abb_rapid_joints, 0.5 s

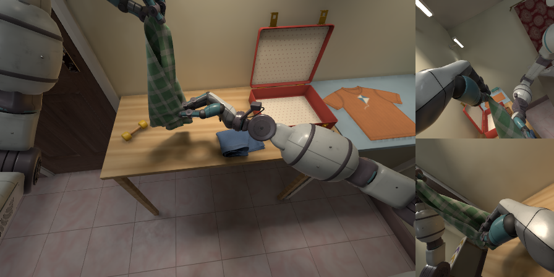R joints 57 49 -52 119 97 -10 45, 609 29 206, -16 99 -3, 99 16 -1, 0, tips 21 50 153, 31 64 155, 4 57 152. L joints 81 30 -21 100 119 -81 -34, 651 59 456, -15 -65 -74, 4 75 -66, 0, tips 21 -53 153, 32 -64 155, 5 -59 153. Torso joints 435. Base. Head -6 54. Camera 210 -8 600, 59 -6 -81, -10 -99 0
T_ROB_R: MoveAbsJ [56.5,49.2,-51.7,119.4,97.1,-9.6,44.8], vmax, fine, tool0;
T_ROB_R: g_MoveTo 0.0;
T_ROB_R: Set_thumb [20.8,49.9,153.5];
T_ROB_R: Set_index [31.2,63.7,155.3];
T_ROB_R: Set_middle [4.4,56.6,152.5];
T_ROB_L: MoveAbsJ [81.4,30.5,-20.9,99.8,118.7,-81.2,-34.0], vmax, fine, tool0;
T_ROB_L: g_MoveTo 0.0;
T_ROB_L: Set_thumb [20.6,-52.6,153.3];
T_ROB_L: Set_index [31.7,-64.0,155.4];
T_ROB_L: Set_middle [5.4,-59.2,152.9];
Set_torso [435.2];
Set_base [0.0,0.0,0.0];
Set_head [-6.0,54.0];

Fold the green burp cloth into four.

T_ROB_R: MoveAbsJ [54.4,49.3,-47.0,121.1,88.4,-13.9,52.2], vmax, fine, tool0;
T_ROB_R: Set_thumb [25.8,85.9,136.6];
T_ROB_R: Set_index [27.7,37.4,142.5];
T_ROB_R: Set_middle [6.8,48.6,147.8];
T_ROB_L: MoveAbsJ [81.0,32.1,-20.7,101.9,116.8,-79.3,-31.8], vmax, fine, tool0;
T_ROB_L: Set_thumb [26.4,-88.0,136.3];
T_ROB_L: Set_index [27.6,-37.1,142.4];
T_ROB_L: Set_middle [6.5,-51.7,148.6];
Set_base [0.1,0.1,0.0];
